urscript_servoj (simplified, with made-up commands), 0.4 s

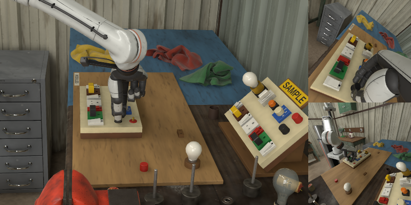R joints 40 24 89 5 98 -147, 532 -234 81, -1 0 -100, 38 93 0, 15, tips 22 46 177, 34 83 178, 9 82 178, -14 57 93, -31 56 85. Torso joints 329. Base. Camera 56 -1556 755, 37 83 -41, 92 -38 6
servoj([0.6902, 0.4193, 1.5514, 0.0926, 1.7125, -2.5683])
rq_move(226)
set_thumb([0.022, 0.046, 0.177])
set_index([0.034, 0.083, 0.178])
set_middle([0.009, 0.082, 0.178])
set_ring([-0.014, 0.057, 0.093])
set_little([-0.031, 0.056, 0.085])
set_torso([0.329])
set_base([0.000, 0.000, 0.0000])

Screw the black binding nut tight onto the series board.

servoj([0.7163, 0.1904, 1.8643, 0.4211, 1.1770, -1.9582])
rq_move(255)
set_thumb([0.022, 0.065, 0.172])
set_index([0.032, 0.076, 0.175])
set_middle([0.009, 0.074, 0.174])
set_ring([-0.014, 0.057, 0.089])
set_little([-0.030, 0.056, 0.082])
set_base([0.000, 0.000, 0.0001])
